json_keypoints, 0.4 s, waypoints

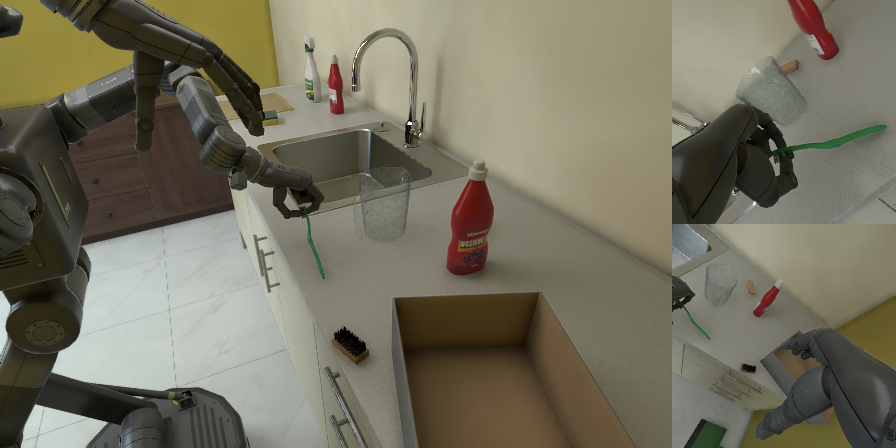R 330 -402 395, 0 0 -100, 100 0 0, 96, tips 15 -12 123, 21 106 124, 4 106 125, -13 107 122, -28 104 102. L 517 -118 83, 22 0 -98, -96 17 -22, 3, tips 18 -33 107, 19 -58 108, 7 -44 67, -10 -41 60, -21 -40 54. Camera 314 -876 541, 29 80 -53, 93 -37 -6
{"right": {"points": [330.2, -402.5, 514.9, 272.3, -402.1, 394.8, 388.3, -402.2, 394.9], "thumb": [14.9, -12.0, 123.1], "index": [21.1, 105.6, 124.2], "middle": [3.9, 106.3, 125.3], "ring": [-12.6, 106.7, 121.6], "little": [-28.2, 104.3, 102.2]}, "left": {"points": [490.4, -118.2, 200.1, 505.5, -116.4, 80.5, 527.9, -120.3, 85.5], "thumb": [17.8, -32.6, 106.5], "index": [18.9, -58.2, 108.2], "middle": [6.6, -43.6, 67.1], "ring": [-10.2, -41.2, 59.8], "little": [-21.5, -40.2, 54.3]}}

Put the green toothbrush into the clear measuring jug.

{"right": {"points": [330.6, -402.0, 515.1, 272.6, -401.7, 395.1, 388.6, -401.8, 395.1]}, "left": {"points": [487.6, -149.6, 289.5, 538.7, -117.8, 185.2, 555.3, -127.9, 192.3], "thumb": [17.8, -33.7, 105.7], "index": [19.3, -55.0, 106.8], "middle": [6.6, -43.6, 67.0], "ring": [-10.4, -41.4, 59.5], "little": [-20.3, -40.2, 54.9]}}
